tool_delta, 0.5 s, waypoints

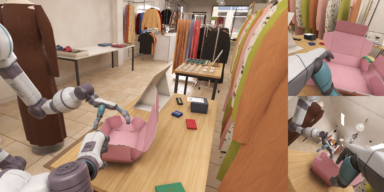R -126 437 513, 21 76 61, -6 -61 79, 33, tips 22 21 154, 21 95 155, 9 54 93. L -147 506 809, 26 72 -64, -95 8 -29, 119, tips 21 28 144, 30 -143 145, 5 -144 146. Base. Camera 581, 1 38 92, 100 -4 0

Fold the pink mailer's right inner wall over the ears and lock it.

R501604503553497498499t500500500i500500500m500500500 L533469446487499493500t500503497i500497497m500497498
